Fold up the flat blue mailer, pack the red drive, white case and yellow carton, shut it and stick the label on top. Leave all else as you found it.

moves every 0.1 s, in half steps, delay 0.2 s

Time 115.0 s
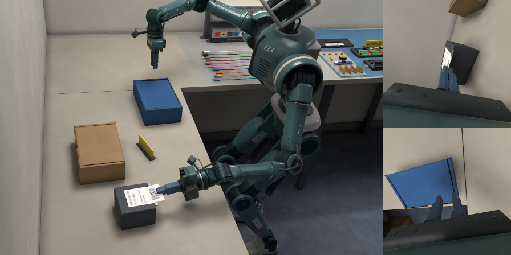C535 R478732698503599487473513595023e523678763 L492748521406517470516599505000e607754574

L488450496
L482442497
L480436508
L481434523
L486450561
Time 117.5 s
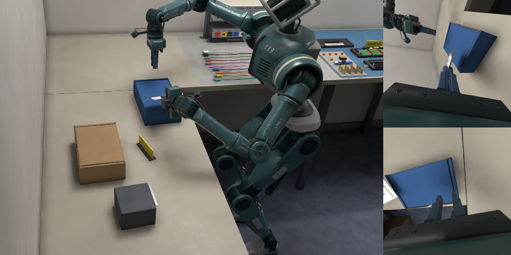C535 R478732698504599487473513595023e523678763 L490727633463536586514593467000e575745579

L478520604e469512559
L483516573
L489510541
L495506514
hold
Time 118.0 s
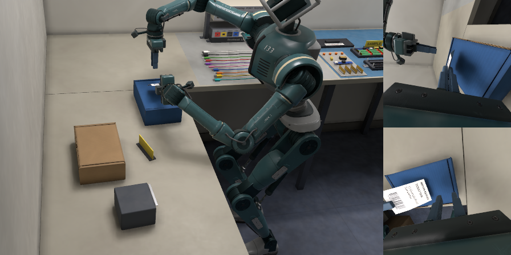C535 R478732698504599487473513595023e523678763 L486731661474534590509594467000e565746593

L500500500
hold
hold
hold
hold
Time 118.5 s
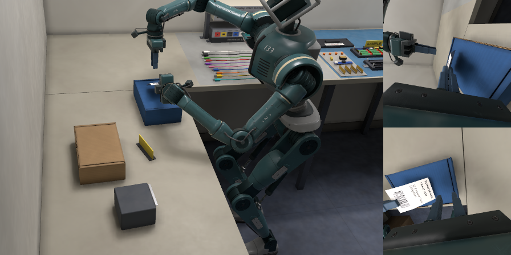C535 R478732698504599487473513595023e523678763 L486731663474534590510594467000e565746594

L501500498
hold
hold
hold
L498514499
R501502496 L498528499
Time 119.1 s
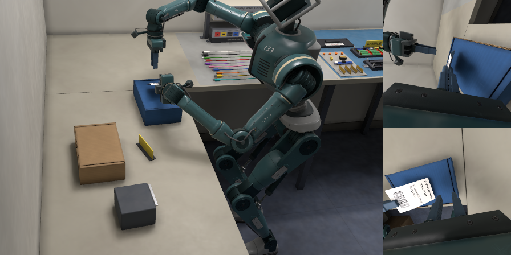C535 R478732698504599487473513595023e523678763 L486731662474534590510594467000e565746594

R505512472504498501500 L497536500
R512524445508498503500 L499534502
R516540428512500504500e481498433 L500534500
R517554427514500505500 L498534499
R511560449512498504500 L498528499
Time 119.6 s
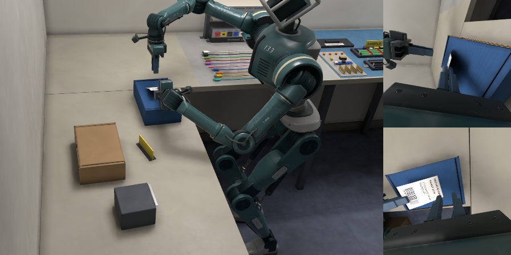C535 R479736690502600491472509596023e521678758 L486739662474534590510594467000e567749595

R506560475510498502500 L499522502
R500548493 L499512502
R501536498 L500504500
R499520502
R500518503
